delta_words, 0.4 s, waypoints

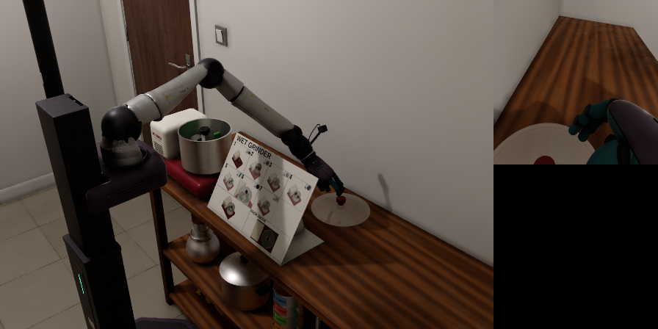R 278 937 1466, 42 89 19, 42 0 -91, 52, tips 15 13 124, 24 80 125, 6 81 126, -10 40 66, -21 39 59. Base. Camera 1054, -1 50 87, 100 3 0

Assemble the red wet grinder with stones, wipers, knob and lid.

R right 30 down 64 away 15 tipaway 0 open 1t500500500i500500500m500500500r500500500l500500500 B500500500
